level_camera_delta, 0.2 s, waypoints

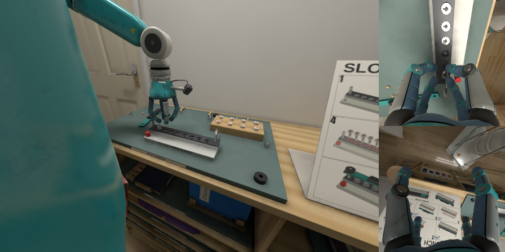R 348 -50 -52, 0 100 0, -57 0 82, 126, tips 0 -73 123, 72 0 123, 0 72 123, -72 0 123. L -83 180 393, 0 100 0, 34 0 -94, 24, tips 0 19 123, 19 0 123, 0 -19 123, -19 0 123. Base. Head 55 28. Camera 268, 0 47 88, 100 0 0

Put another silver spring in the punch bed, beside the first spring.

R501500501500500500500 L556496494500500500500t500500500i500500500m500500499r501500500 B500500500 E499500
